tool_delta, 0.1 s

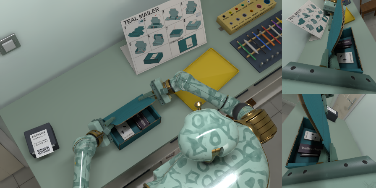R -5 1442 711, -87 45 -22, -48 -62 63, 7. L -129 1420 601, 48 45 75, 44 61 -66, 6. Base. Camera 1570, -1 89 46, 100 1 0

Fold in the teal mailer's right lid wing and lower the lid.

R499499501499500501499 L497503501500498500499 B500500500
